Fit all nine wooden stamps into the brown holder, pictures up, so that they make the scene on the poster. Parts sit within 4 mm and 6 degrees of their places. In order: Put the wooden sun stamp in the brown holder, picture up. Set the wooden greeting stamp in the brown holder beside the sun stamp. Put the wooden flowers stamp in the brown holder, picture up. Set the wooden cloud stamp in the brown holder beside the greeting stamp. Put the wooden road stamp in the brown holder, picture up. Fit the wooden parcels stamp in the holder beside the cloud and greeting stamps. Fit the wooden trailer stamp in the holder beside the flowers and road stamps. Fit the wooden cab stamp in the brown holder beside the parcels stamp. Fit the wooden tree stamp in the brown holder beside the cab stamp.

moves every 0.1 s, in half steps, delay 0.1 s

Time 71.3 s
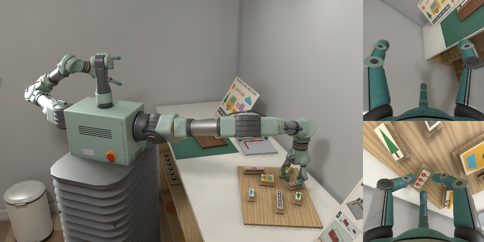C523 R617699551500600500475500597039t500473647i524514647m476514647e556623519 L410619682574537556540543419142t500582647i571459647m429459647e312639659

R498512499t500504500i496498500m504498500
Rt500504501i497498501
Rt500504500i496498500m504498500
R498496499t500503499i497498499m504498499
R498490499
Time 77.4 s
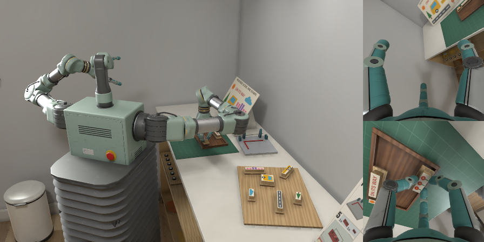C523 R526699651500600501404500473024t500479647i517511646m483510646e559650589 L410619682574537556540543419142t500582647i571459647m429459647e311639659

R499512498
R499512496
R498510492
R495504491
R496502493
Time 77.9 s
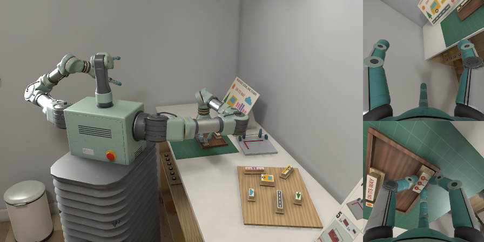C523 R526702650501600500404501473024t500478647i517510646m483510645e559651589 L410619682574537556540543419142t500582647i571459647m429459647e311639659

R499502496
R500504500
R500504500
R499502498
R499500496
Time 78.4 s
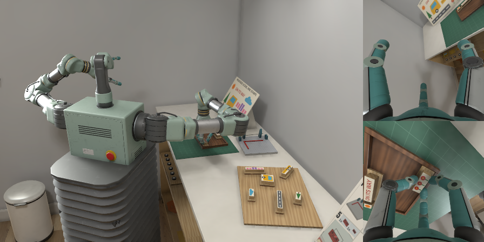C523 R526703650501600500404501473024t500478647i517510646m483510645e559651588 L410619682574537556540543419142t500582647i571459647m429459647e311639659

R498500494
R499500496
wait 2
Rt500502499i500499500m500499500
Rt500499500i500500501m500499500
Rt500498500i501501500m499501500
Rt500497500i503501500m497502500
Rt500497500i504502500m496502500
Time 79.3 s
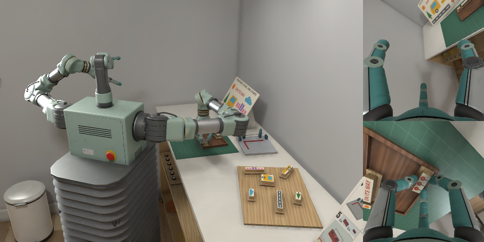C523 R526703650501600500404501473026t500477647i517511646m483511646e559652588 L410619682574537556540543419142t500582647i571459647m429459647e311639659

Rt500493499i508504500m492504500
Rt500494500m493503501
Ri505503501
Ri503502501
hold
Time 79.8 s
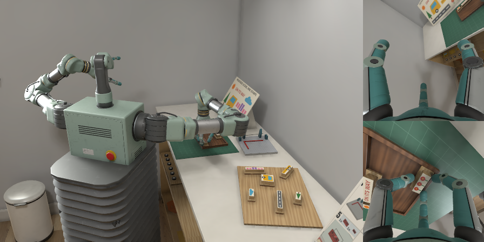C523 R526703650501600500404501473043t500469647i525515646m475515646e559652588 L410619682574537556540543419142t500582647i571459647m429459647e311639659

R499490498m499501500
R499480498i501500500
R503462495502500499500
R507442494508500500500
R521424485522502497500
R538414474538506495500
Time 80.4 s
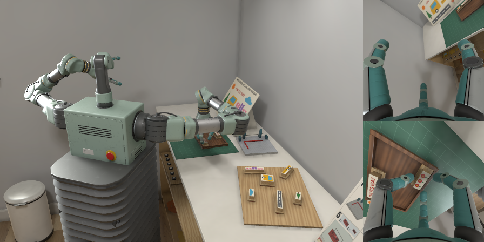C523 R526698650501600501404501473045t500469647i527515647m473516646e559649588 L410619682574537556540543419142t500582647i571459647m429459647e311639659

R561412461550510491500
R581416449556510485500
R595426440557510481500
R605436433555512475500
R607448426550512472500
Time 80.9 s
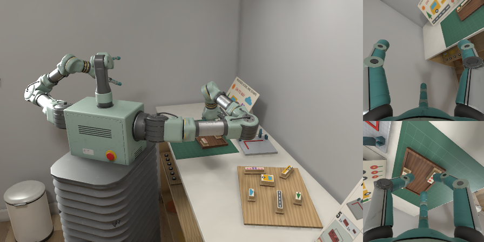C523 R539681643509594533403516481045t500469647i527515647m473516646e565645563 L410619682574537556540543419142t500582647i571459647m429459647e311639659

R607458420545514468500
R607470411538514466500
R605480406533516463500
R602490396524518463500e440448351
R598496389514520464500e437456368
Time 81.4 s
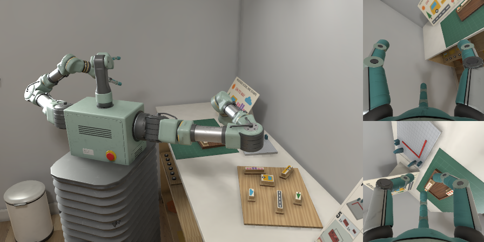C523 R562673627533574558409541500045t500469647i527515647m473516646e561636525 L410619682574537556540543419142t500582647i571459647m429459647e311639659

R593500380504522472500
R587504372490522480500
R575504362479522492500
R561506356470522503500
R541510352464522513500
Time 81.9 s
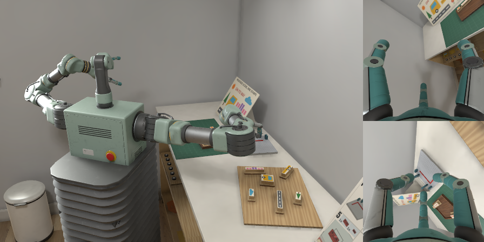C523 R581673605553565554419557512045t500469647i527515647m473516646e547627501 L410619682574537556540543419142t500582647i571459647m429459647e312639659

R522512351462520520500
R499518352462518526500
R479522354463516530500
R459530358467516535500
R446534362470514538500e440456468
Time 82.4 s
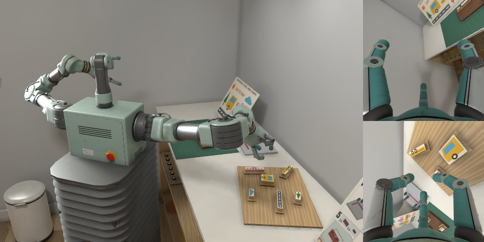C523 R586678571550583526413549510045t500469647i527515647m473516646e534615490 L410619682574537556540543419142t500582647i571459647m429459647e312639659

R437540367473514542500e445466471
R431546375478512544500
R435552390480512546500
R446554410487510546500
R459552435490508543500
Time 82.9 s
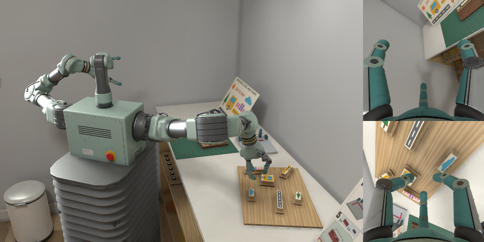C523 R573687543524597505404523512045t500469647i527515647m473516646e522608484 L410619682574537556540543419142t500582647i571459647m429459647e312639659

R475546459494508535500
R487538477495506526500
R495528489
R496518495
hold
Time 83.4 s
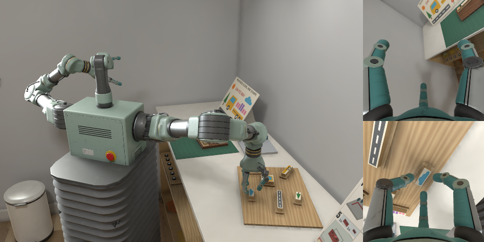C523 R567697534501600500401501516045t500469647i527515647m473516646e525608486 L410619682574537556540543419142t500582647i571459647m429459647e312639659

hold
hold
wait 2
R498508499t500505500i496498500m503498500
R498516499t500506500i491495500m509495500
R498522499t500506500i496497500m508495500
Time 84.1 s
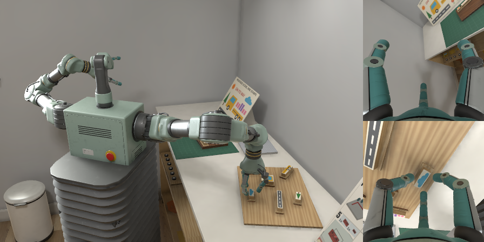C523 R567698534500600500401500517044t500470647i526515647m474515646e525609486 L410619682574537556540543419142t500582647i571459647m429459647e312639659

R498520499t500506500i495497500m504497500
Rt500503499i497498499m502499499
R498506501t500504499i495497499m503498499
R500500500502498499500i495497499
Rt500503499m503498499
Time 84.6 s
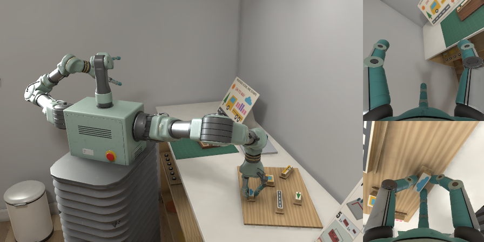C523 R567702534500600500401500517027t500478647i519511646m482511646e527611486 L410619682574537556540543419142t500582647i571459647m429459647e312639659

R499492498i498498499
R498482499500500500500
R498468499i500498499m501498500
R498456499
R498458499
